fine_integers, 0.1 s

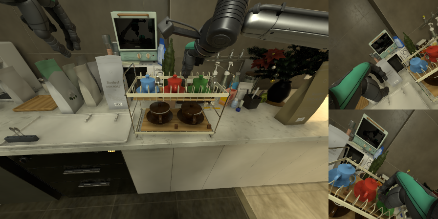R 541 -79 345, 37 6 -93, 93 -2 37, 0, tips 15 38 124, 23 50 126, 6 51 125, -10 43 55, -22 42 50. L 440 231 438, 37 1 -93, -93 0 -37, 17, tips 15 -31 124, 24 -63 125, 6 -63 125, -10 -40 66, -22 -39 60. Base. Head 0 30. Camera 137 0 472, 81 0 -58, 0 -100 0
54126,-7949,34451,20542,20314,4572,0,1528,3835,12359,2349,5031,12574,619,5086,12505,-1034,4323,5533,-2219,4206,5046,43955,23143,43763,-20113,20100,-3818,1662,1472,-3095,12403,2366,-6257,12535,623,-6256,12505,-1001,-4019,6610,-2159,-3880,5974,0,0,0,9,5193

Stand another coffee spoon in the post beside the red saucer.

54209,-8036,33877,20547,20313,4575,0,1645,4999,11943,2161,4362,12336,577,4607,12255,-1056,4350,5525,-2177,4205,5035,43941,23134,43771,-20113,20098,-3818,1676,1469,-3105,12402,2368,-6252,12537,621,-6262,12503,-1008,-4024,6584,-2113,-3930,5939,3,16,0,18,5205
